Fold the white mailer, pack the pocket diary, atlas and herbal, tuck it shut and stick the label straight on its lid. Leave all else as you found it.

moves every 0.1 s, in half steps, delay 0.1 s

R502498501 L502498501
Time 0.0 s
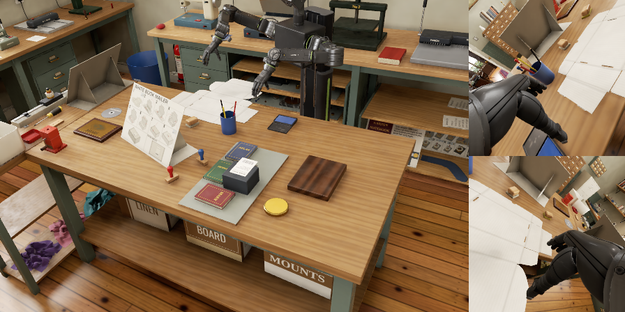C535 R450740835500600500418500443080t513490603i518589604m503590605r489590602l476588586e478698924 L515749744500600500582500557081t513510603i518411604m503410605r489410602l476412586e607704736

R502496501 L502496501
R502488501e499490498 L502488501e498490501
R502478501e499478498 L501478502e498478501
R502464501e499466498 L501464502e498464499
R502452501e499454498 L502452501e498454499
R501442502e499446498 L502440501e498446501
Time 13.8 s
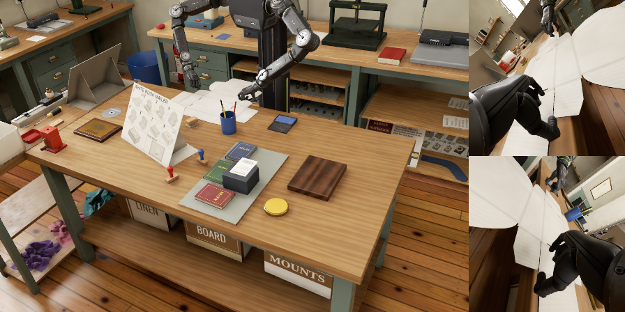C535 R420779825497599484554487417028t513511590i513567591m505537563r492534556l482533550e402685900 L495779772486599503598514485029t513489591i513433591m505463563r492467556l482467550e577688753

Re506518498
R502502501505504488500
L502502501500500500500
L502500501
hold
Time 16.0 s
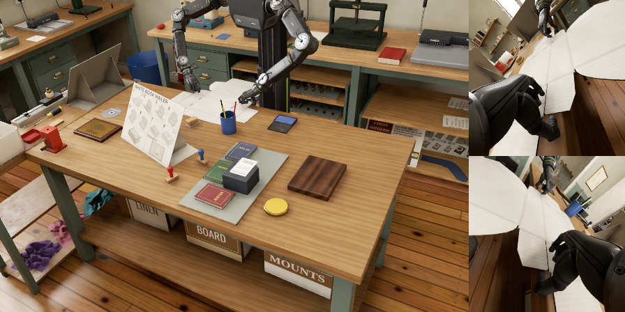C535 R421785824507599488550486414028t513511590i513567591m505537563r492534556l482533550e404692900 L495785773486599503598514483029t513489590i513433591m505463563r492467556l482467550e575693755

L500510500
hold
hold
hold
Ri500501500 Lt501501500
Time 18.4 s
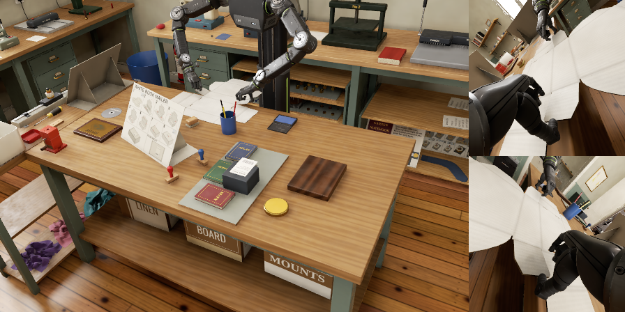C535 R424777821507599488549486414030t511509591i513568591m505537563r492534556l482533550e402686898 L491778775487599502598513483032t512493592i513433591m505463563r492467556l482467550e573689752

R549450465498516499500 L450446532501482502500t504493497
R561460455495526497500t505504499 L434454540502474506500
R569476449493530496500e498462412 L421472547502468508500t505493497
R572500444492534494500t507504499e508496413 L414498549503466512500t505494498
R566510445491536496500e514518428 L417510547501464512500
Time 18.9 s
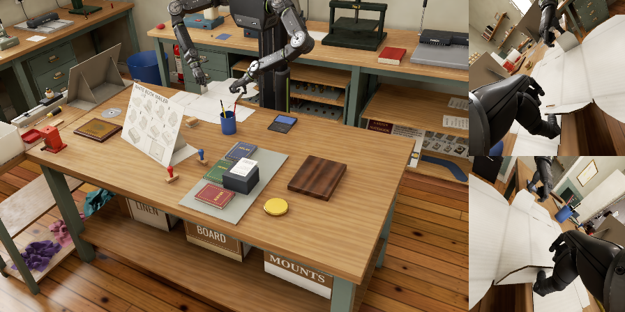C535 R435770812506599484536483408027t515513590i513568591m505537563r492534556l482533550e400676884 L480770782485599500599515498025t515485589i513433591m505463563r492467556l482467550e567693752

R563526455491536496500e521544439 L429526545499464513500t501500500
R557546466489534499500t499499500e527568454 L445544541497466513500t499503501
R547562473489528499500 L457560532497472511500t498504501
R534568479t497498501 L467568523498480509500t497504501
R523558484494510500500 L477558516
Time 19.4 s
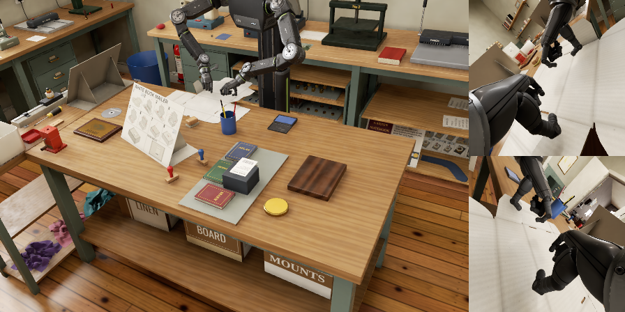C535 R445779804504597477515477404027t515513590i513568591m505537563r492534556l482533550e405688875 L468779789478597496596523518027t514488590i513433591m505463563r492467556l482467550e559709760

R512538491 L488538509
Rt499499500 L495518505499498502500
hold
R499486504500498500500 L504486501
R492462508502496499500 L511462495499502498500e507472478
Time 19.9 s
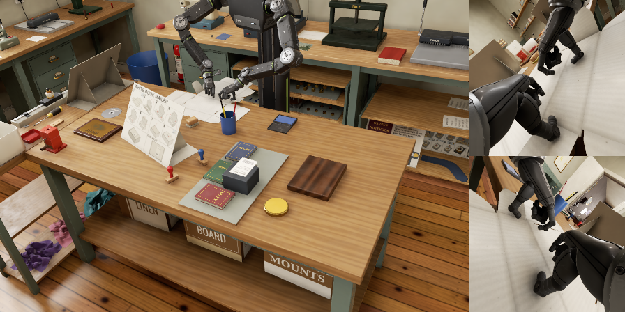C535 R447783803503597476514476404028t513511590i513568591m505537563r492534556l482533550e407692874 L466783790477597495595524520028t513489590i513433591m505463563r492467556l482467550e558713763

R478438518504490501500 L525438485501510496500e518444460
R463424532509478502500 L541424477502522491500
R447420543511470503500 L559422466501530489500
R435426552511470501500 L572428458502532491500
R420438548509470502500 L581450446501528498500
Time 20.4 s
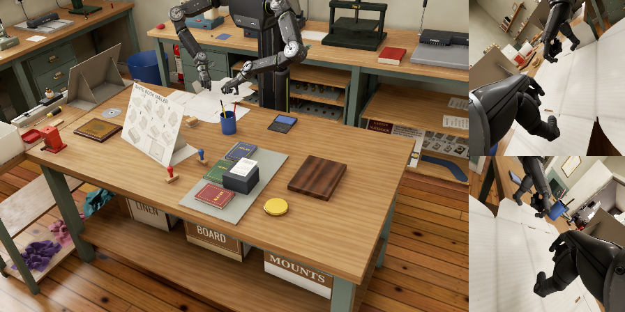C535 R439770809505598481527481406028t513511590i513568591m505537563r492534556l482533550e401677880 L474770785481598498598519508028t513489590i513433591m505463563r492467556l482467550e565699754

R400452538506472500500 L583482431500522508500
R382472525504472501500 L583516416500520516500
R368492516505472503500 L583542408501522518500
R363516513503472503500 L582556402499524513500
R365536513503472503500 L576560397499526504500
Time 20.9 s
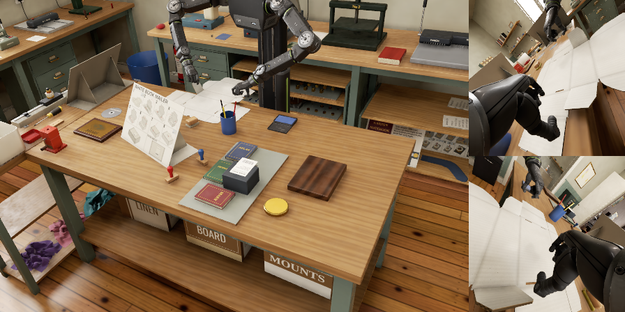C535 R417765813507599486545484412028t513511590i513568591m505537563r492534556l482533550e400678896 L489772769473596502596527493028t513489590i513433591m505463563r492467556l482467550e582691757

R373554511502474501500 L562554391498528494500
R380566509502476501500e530588455 L544542383498530486500e463490477
R396570506502478501500e535588437 L526528386497528480500
R419566507502482501500 L511516398496524476500
R446550508500488500500 L503506425494518479500
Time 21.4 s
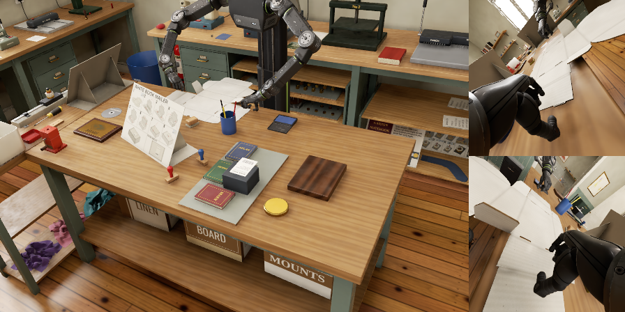C535 R394777815508599489559486420028t513511590i513568591m505537563r492534556l482533550e405695889 L498781747481598506595520474028t513489590i513433591m505463563r492467556l482467550e577690754

L500500454
hold
R499502502
hold
hold
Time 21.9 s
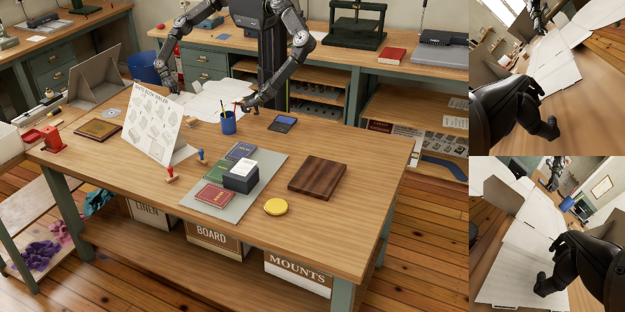C535 R390781816509599489561485422028t513511590i513568591m505537563r492534556l482533550e407699884 L498781741487599504594514470028t513489590i513433591m505463563r492467556l482467550e573689752

hold
B501496501
B502485504
B503472507
R496502507500500500500 B504466508
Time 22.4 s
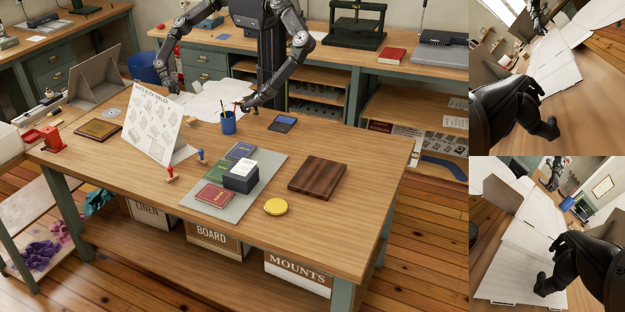C535 R387780816508599489562486423028t513511590i513568591m505537563r492534556l482533550e403699886 L496781743486599505595514471028t513489590i513433591m505463563r492467556l482467550e569689755

L492494510 B504471506
B502485503
R507496496
hold
hold
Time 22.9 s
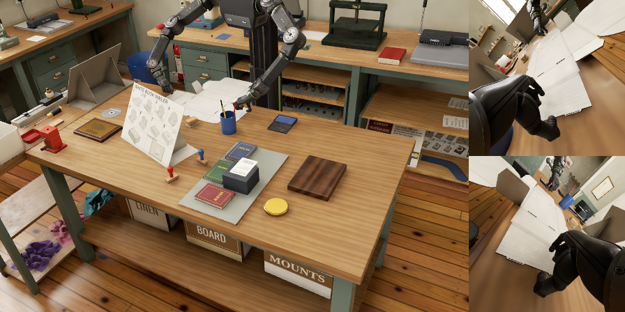C535 R380781820509599489563486423028t513511590i513568591m505537563r492534556l482533550e396698890 L490781748487599504595514472028t513489590i513433591m505463563r492467556l482467550e565689761

hold
R494502508
hold
hold
hold
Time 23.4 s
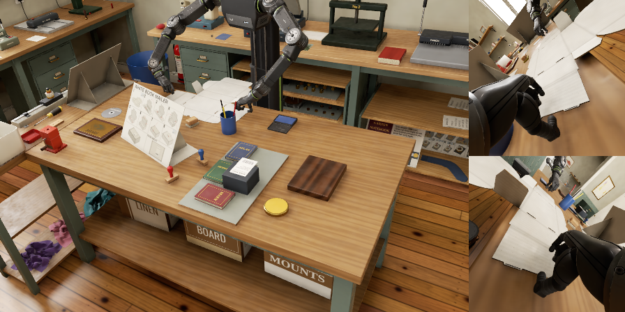C535 R380781821509599489563486423028t513511590i513568591m505537563r492534556l482533550e396699890 L489781749487599504595514472028t513489590i513433591m505463563r492467556l482467550e565689760

hold
hold
hold
hold
R499516504500502500500 L490514501500502500500
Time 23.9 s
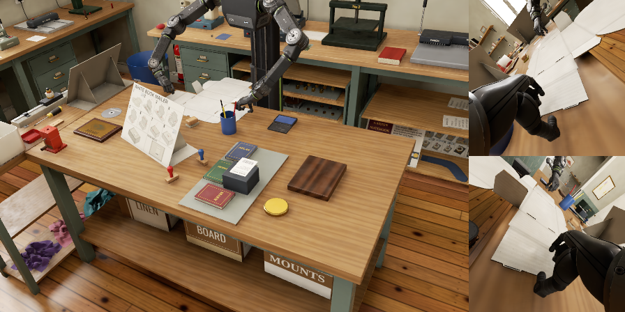C535 R381781820509599489563486423028t513511590i513568591m505537563r492534556l482533550e396699890 L490781748487599504595514472028t513489590i513433591m505463563r492467556l482467550e565689760

R502532506 L481528499
R509534502500504500500 L473534501500504500500
R515524494 L470526504
R517504494 L473510509
R517490494 L480494511
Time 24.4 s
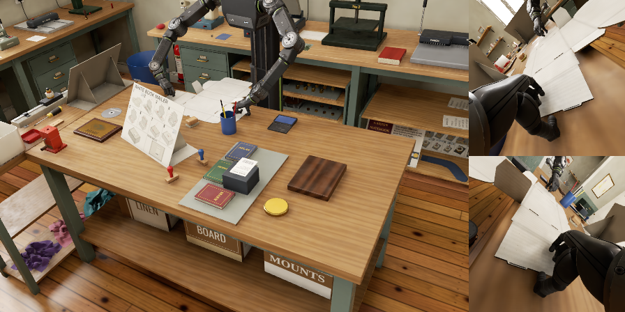C535 R382785820509599489561486422028t512511590i513568591m505537563r492534556l482533550e398701888 L485785748487599504594514470028t513489590i513433591m505463563r492467556l482467550e559693761

R511480495 L486484510
R509472496 L490474509
R511466495 L492466508
R515462494t502503499 L490462511t502497499
R522456490t502504498 L485456514
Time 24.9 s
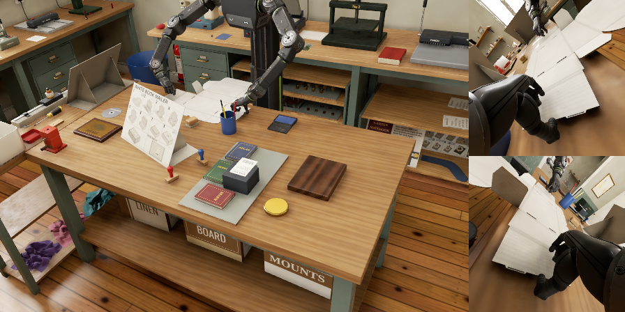C535 R383781819508599489561487422031t511508592i513568591m505537563r492534556l482533550e396698891 L484781749487599504594513470031t511492591i513433591m505463563r492467556l482467550e560690759

R528450482498502499500t503505498 L476450521501498502500t503496498
R542448472498506499500 L462446529501494502500t503495498
R554450463497510497500t504506497 L448448536501490502500t503494498
R568464453495514495500t503507497 L434460546503486505500
R577484447494516491500t504507498 L421480552504484509500t504493498
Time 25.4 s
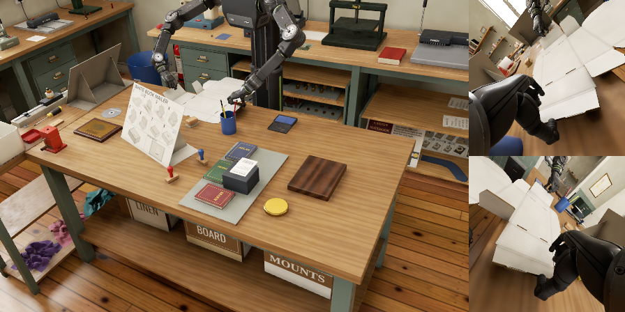C535 R389770815507599488558486420029t512510590i513568591m505537563r492534556l482533550e393692895 L478770753487599503596514474031t511491591i513433591m505463563r492467556l482467550e558681756

R580512442491516490500t504505498 L415506555505484511500t505493498
R574534443489518490500 L417530553505482511500
R562554451490518492500t503496501 L427554544503482512500t503502500
R550558460488516493500t501496501 L439560535504482514500t501504501
R543560476491512496500t500496501 L461560531501488512500t500504501
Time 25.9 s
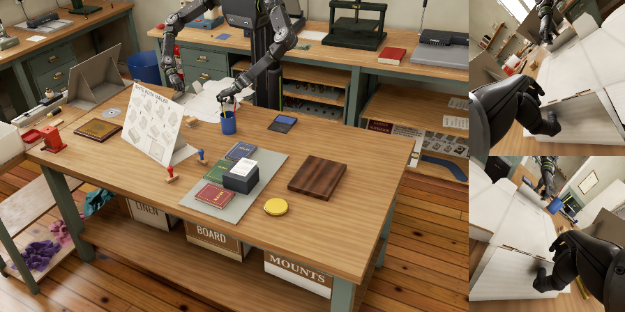C535 R402775804511598482548479415025t516515589i513568591m505537563r492534556l482533550e395698892 L462775762480598504597520485024t516485589i513433591m505463563r492467556l482467550e549687756

R536558487493508498500t499496501 L476558527t499504501
R523544494t499496501 L488544518500496506500t499504501
L494528510t499503500
Lt499503500
R502502499t500498500 L500502500t499503500
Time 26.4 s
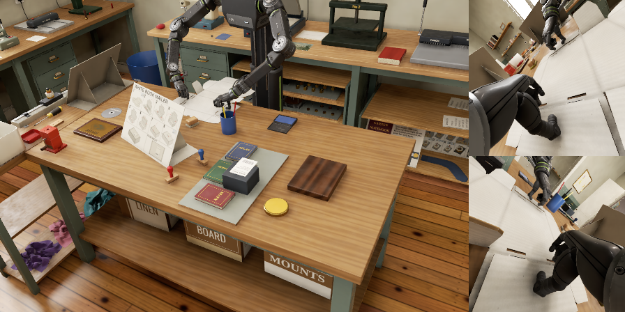C535 R406783802511597479544476414028t514511590i513568591m505537563r492534556l482533550e400705890 L459783765476597503596524488028t514488590i513433591m505463563r492467556l482467550e548698761

R495482505 L509474496499500498500
R488460511501498502500e478466510 L520448489499504496500
R473438522505492503500 L539428475498510492500
R461426531507488504500 L558422468497516490500
R449428540507484504500t499499500 L567420470498516494500t500501500
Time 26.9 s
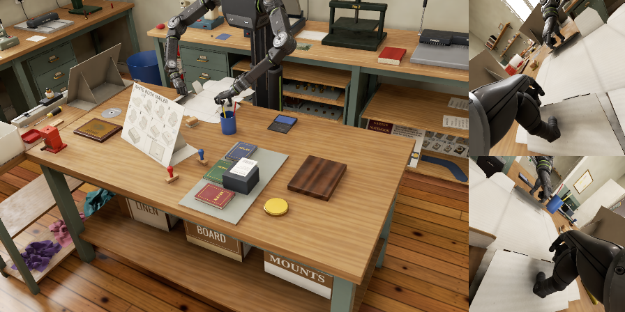C535 R403776804510598481547478415029t513510591i513568591m505537563r492534556l482533550e396698893 L463774762479598503597521484030t513490591i513433591m505463563r492467556l482467550e550687757

R444434548507486504500 L564422485500510500500
R469436556t499500500 L539432529499502511500t500499500
R503438559505498503500t500501500 L512450577496492518500
R547456562505504503500e480446559 L506488604494488510500
R576480563505506503500e485454547 L520528607495488497500
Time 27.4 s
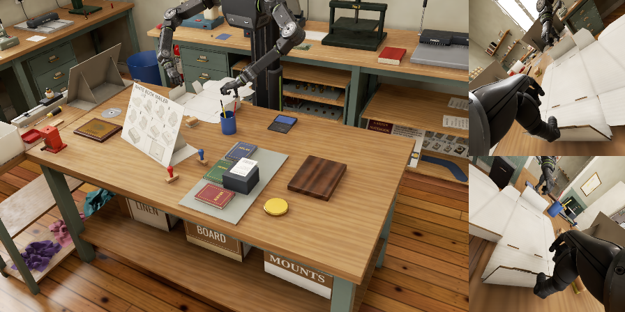C535 R399763814508599485552483416029t513510591i513568591m505537563r492534556l482533550e391688903 L470763768474597501595526483029t513489591i513433591m505463563r492467556l482467550e560678756

R590516559504508501500t500501500e492472533 L547566579498494486500
R588540553504508499500e498490517 L570588548503500481500
R575552542 L575588520506504482500
R558548532502504499500 L568574507504506484500
R539534521 L546548502
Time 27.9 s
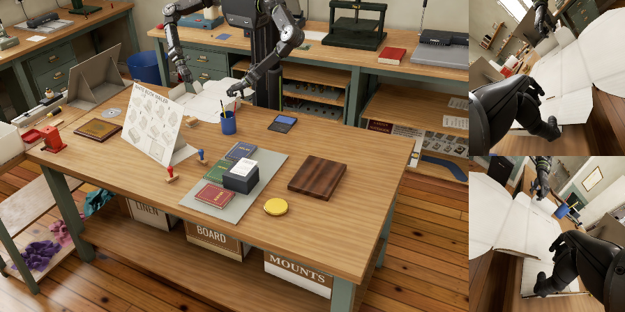C535 R414770824507599487548486414028t513511591i513568591m505537563r492534556l482533550e390685907 L482777778484599501597516485029t513489591i513433591m505463563r492467556l482467550e560684757

hold
hold
hold
L502500501
hold
